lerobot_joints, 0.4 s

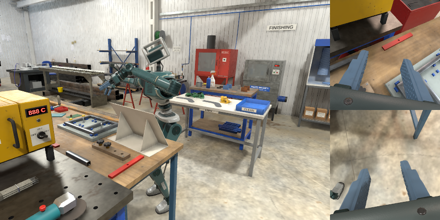R joints -11 76 31 55 -82 86 -70, 365 -687 149, 47 27 -84, 49 -87 0, 46. L joints 118 72 -93 116 -106 60 40, 534 290 396, 83 -17 -53, -19 -98 2, 49. Torso joints 433. Base. Camera 691 1577 619, -40 -87 -28, -91 41 2
{"right_j1.pos": -10.6, "right_j2.pos": 75.9, "right_j3.pos": 30.7, "right_j4.pos": 55.4, "right_j5.pos": -82.0, "right_j6.pos": 86.3, "right_j7.pos": -69.7, "right_grip.pos": 42, "left_j1.pos": 117.8, "left_j2.pos": 72.0, "left_j3.pos": -92.7, "left_j4.pos": 115.7, "left_j5.pos": -105.5, "left_j6.pos": 59.7, "left_j7.pos": 40.2, "left_grip.pos": 45, "t1.pos": 433.2, "forward.pos": 0.0, "left.pos": 0.0, "turn_left.pos": 0.0}

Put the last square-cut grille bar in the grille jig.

{"right_j1.pos": -10.5, "right_j2.pos": 75.9, "right_j3.pos": 30.7, "right_j4.pos": 55.4, "right_j5.pos": -82.0, "right_j6.pos": 86.4, "right_j7.pos": -69.7, "right_grip.pos": 42, "left_j1.pos": 117.8, "left_j2.pos": 72.0, "left_j3.pos": -92.7, "left_j4.pos": 115.7, "left_j5.pos": -105.5, "left_j6.pos": 59.8, "left_j7.pos": 40.2, "left_grip.pos": 45, "t1.pos": 433.2, "forward.pos": 1.1, "left.pos": -1.6, "turn_left.pos": 2.0}
